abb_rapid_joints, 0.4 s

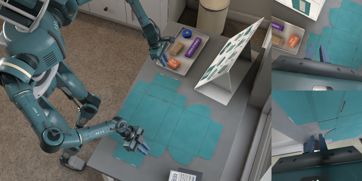R joints 75 39 -101 84 43 -52 74, 614 -232 848, 58 -7 -81, 13 99 0, 16. L joints 102 39 -116 90 82 -55 50, 591 204 969, 40 -5 -92, -9 -100 1, 20. Torso joints 427. Base. Camera 842 -841 2322, -21 52 -83, 95 30 -5
T_ROB_R: MoveAbsJ [74.6,39.2,-101.0,83.8,42.6,-52.3,74.0], vmax, fine, tool0;
T_ROB_R: g_MoveTo 15.9;
T_ROB_L: MoveAbsJ [102.4,39.0,-115.9,89.5,82.1,-55.2,49.9], vmax, fine, tool0;
T_ROB_L: g_MoveTo 20.4;
Set_torso [427.0];
Set_base [0.0,0.0,0.0];

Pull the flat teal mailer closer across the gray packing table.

T_ROB_R: MoveAbsJ [71.2,36.8,-101.2,78.8,40.3,-48.9,74.7], vmax, fine, tool0;
T_ROB_R: g_MoveTo 0.0;
T_ROB_L: MoveAbsJ [89.5,29.3,-117.2,73.2,68.3,-38.7,54.3], vmax, fine, tool0;
T_ROB_L: g_MoveTo 0.4;
Set_base [-0.2,0.1,0.0];
